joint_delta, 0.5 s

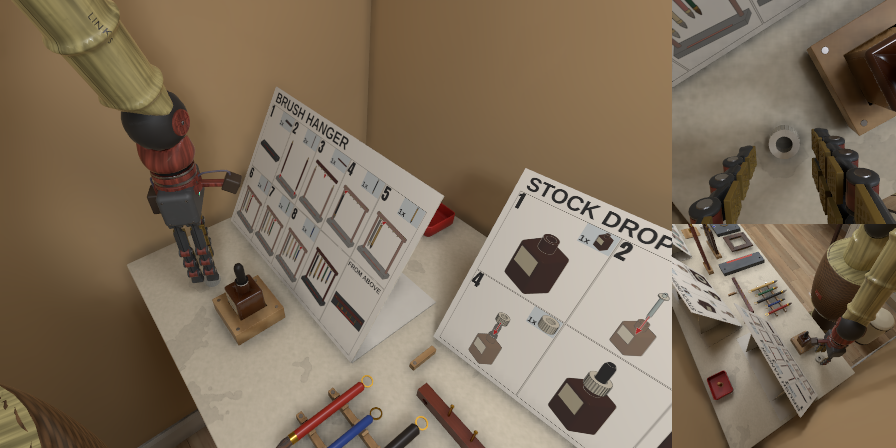R joints -43 17 41 98 0 23 -115, 382 329 59, 0 0 -100, -37 -93 0, 48. Torso joints 260. Base. Camera 345 -218 598, 36 64 -68, 86 -51 -2

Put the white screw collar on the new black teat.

R502527510484500479497492 B500500500
